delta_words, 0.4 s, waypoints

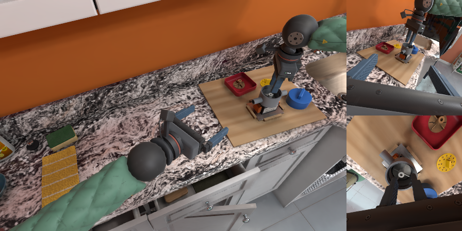R 328 543 561, -3 100 1, 18 -1 98, 28. L 65 472 362, 72 18 67, 69 -5 -73, 110. Camera 1584, -5 77 63, 100 6 0

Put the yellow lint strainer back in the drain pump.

R right 35 down 9 away 73 tipaway 3 cw 1 tipleft 15 L right 2 down 1 away 1
